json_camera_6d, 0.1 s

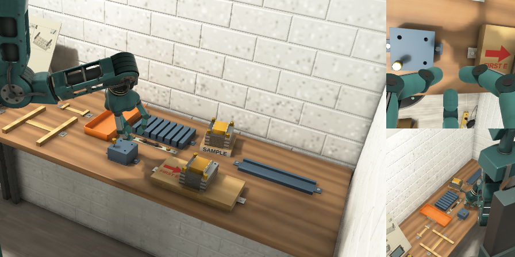R -176 10 1249, 18 80 58, 66 33 -67, 23, tips 0 -20 152, 17 10 152, -17 10 153. Base. Camera 794, 9 -85 -52
{"arm": {"position": [-0.176, 0.010, 1.249], "rotation": [0.725, -0.506, 0.466, 0.663, 0.333, -0.670], "gripper": 0.023, "thumb": [0.000, -0.020, 0.152], "index": [0.017, 0.010, 0.152], "middle": [-0.017, 0.010, 0.153]}, "base": [0.000, 0.000, 0.000]}

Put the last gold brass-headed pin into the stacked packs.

{"arm": {"position": [-0.208, 0.003, 1.264], "rotation": [0.861, -0.250, 0.442, 0.507, 0.476, -0.719], "gripper": 0.023, "thumb": [0.000, -0.020, 0.152], "index": [0.017, 0.010, 0.153], "middle": [-0.017, 0.010, 0.153]}, "base": [0.000, 0.000, 0.000]}
